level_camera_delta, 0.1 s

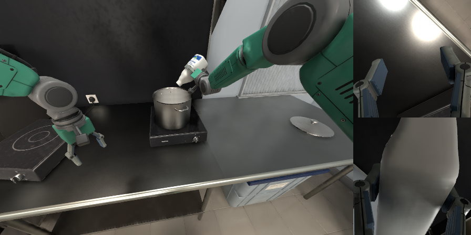R 84 177 717, -32 -6 95, -63 -74 -25, 70. L -294 333 262, 0 100 0, -49 0 -87, 72. Base. Camera 486, 0 58 82, 100 0 0

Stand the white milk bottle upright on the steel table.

R515511507493500518491 L500500500500500500500 B500500500
